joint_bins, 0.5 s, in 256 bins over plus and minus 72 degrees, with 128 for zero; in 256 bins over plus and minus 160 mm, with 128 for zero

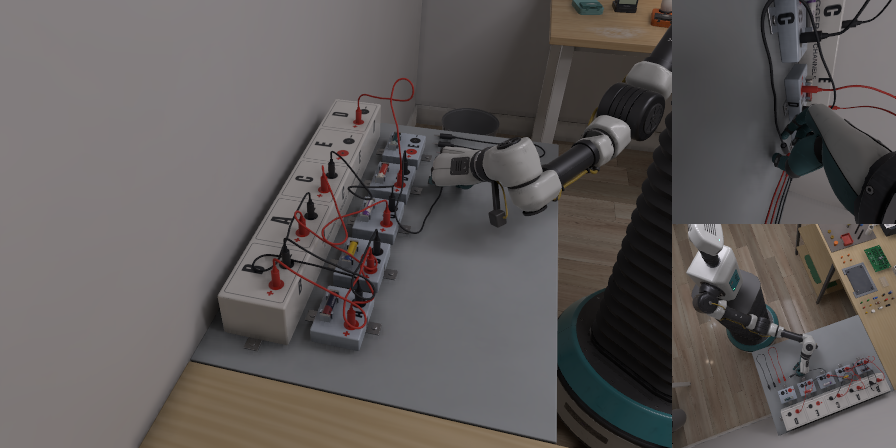R joints 47 -7 42 -61 -89 36, 569 -313 832, -49 -52 -71, 73 -69 0, 13, tips 15 28 124, 15 69 125, 7 43 74, -10 40 65, -21 39 59. Torso joints 314. Base. Camera 1333 447 1576, -42 -66 -63, -84 55 -2

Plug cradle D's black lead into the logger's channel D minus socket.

126 129 136 129 126 122 38 128 129 128 128 126 128 128 128 128 128 128 128 128 128 128 128 128 128 128
